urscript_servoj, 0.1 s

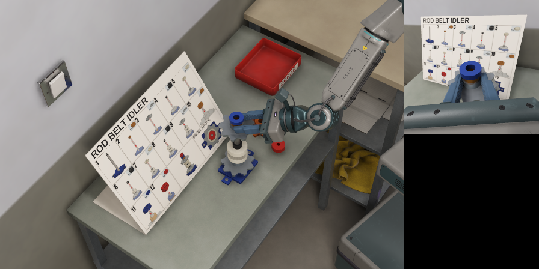R joints -26 30 46 118 -131 51 -47, 420 511 213, 76 55 -35, 59 -81 0, 33. Torso joints 454. Camera -399 1219 1621, 49 -35 -80, -64 -76 -6
servoj([-0.4614, 0.5245, 0.7994, 2.0628, -2.2891, 0.8970, -0.8232])
rq_move(179)
set_torso([0.454])

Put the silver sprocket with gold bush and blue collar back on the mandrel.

servoj([-0.4638, 0.5330, 0.7974, 2.0674, -2.3025, 0.9088, -0.8121])
rq_move(204)
